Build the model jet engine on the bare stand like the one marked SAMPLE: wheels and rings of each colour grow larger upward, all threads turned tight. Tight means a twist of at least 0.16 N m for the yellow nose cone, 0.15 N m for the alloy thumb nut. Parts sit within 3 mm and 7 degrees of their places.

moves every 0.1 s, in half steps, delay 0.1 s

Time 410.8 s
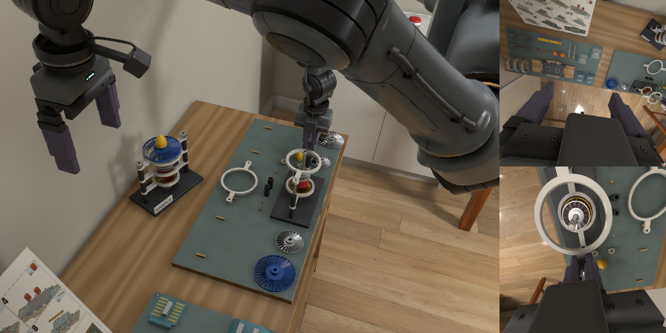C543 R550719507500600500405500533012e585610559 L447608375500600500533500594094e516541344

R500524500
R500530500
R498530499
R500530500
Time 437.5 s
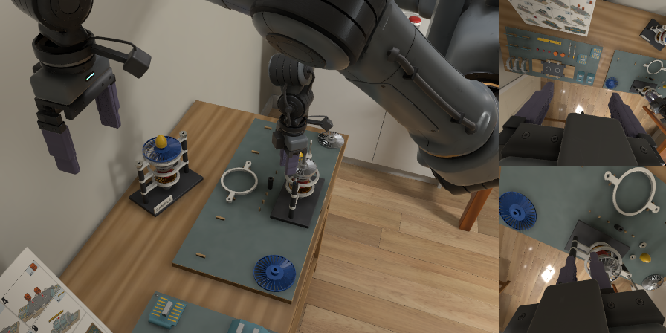C543 R530712478500600500469500595026e554610538 L447608375500600500533500594094e516541345

R450544576500518500500e520512517
R466562571500518500500e517520512
R482572566500518500500e520530511
R500580557500518500500e519540506
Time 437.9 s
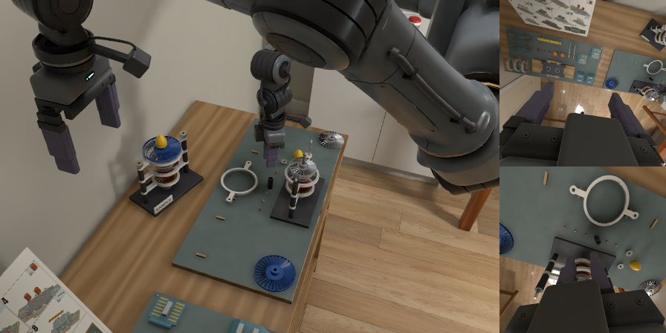C543 R520723494501600500483500598026e559612542 L447608375500600500533500594094e516541344

R513580544501516503500e523542508
R516562528501512503500e518534504
R514542515500508500500e512522502
R504520506e504512499
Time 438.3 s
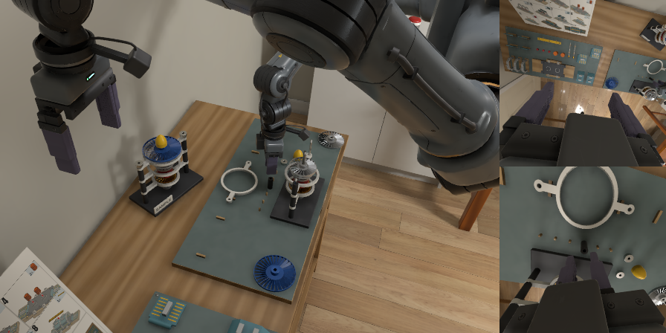C543 R523738503501600500493500600026e563621543 L447608375500600500533500594094e516541345

R504506501e502502501
hold
hold
R500518500
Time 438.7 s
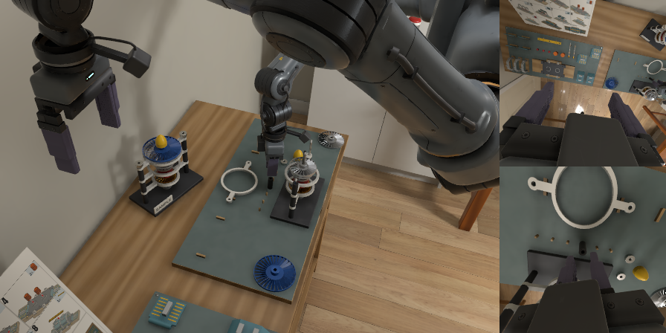C543 R523739503501600500494500600026e564622543 L447608375500600500533500594094e516541344

R498534499
R501540498
R500536500
R500530500
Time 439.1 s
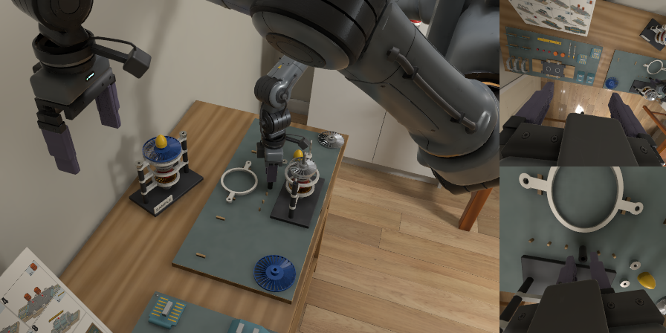C543 R523747503501600500494500600026e563626541 L447608375500600500533500594094e516541344

R500522500
R500512500
hold
hold
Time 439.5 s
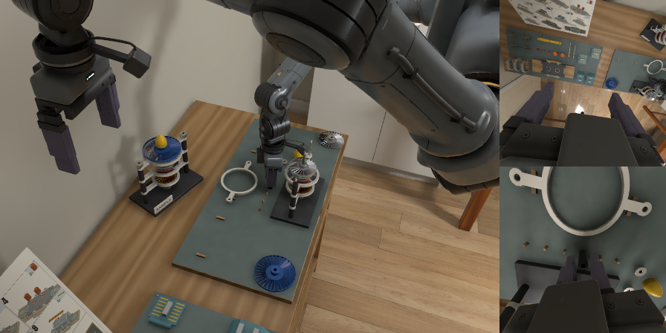C543 R523751503501600500494500600026e563629539 L447608375500600500533500594094e516541344

hold
R500500500499500502474
hold
hold
hold
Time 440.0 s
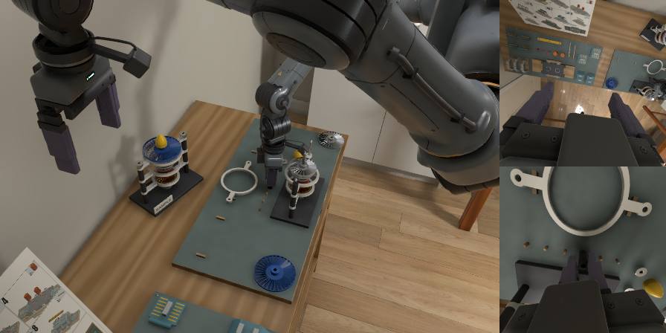C543 R523751503500600500494500600015e563629539 L447608375500600500533500594094e516541344

hold
hold
R500490500
R500472500
R500452500e499466516
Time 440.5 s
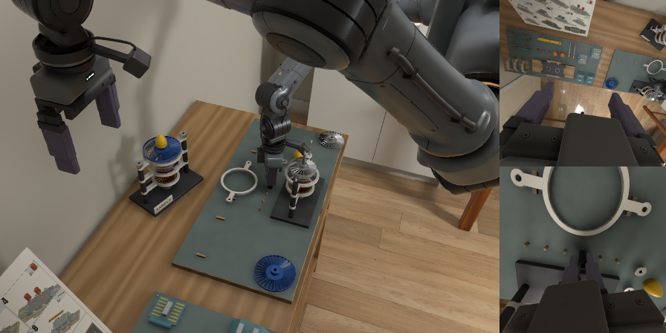C543 R523750503500600500494500600014e563629539 L447608375500600500533500594094e516541344

R504432501
R509418503501498498500
R521410507
R536412512501498498500
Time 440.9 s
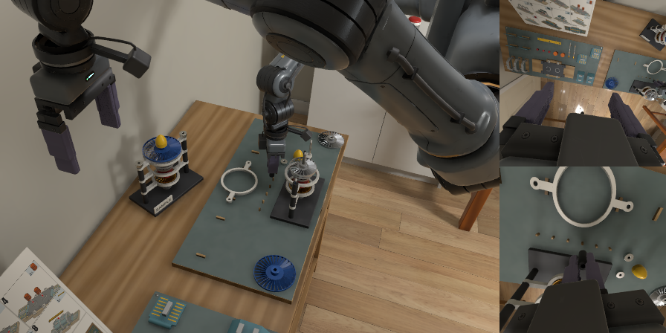C543 R524735504500600500493500600014e565620545 L447608375500600500533500594094e516541345

R553422518e546448545
R565430519500496500500e557454544
R573436522e568460543
R573442522
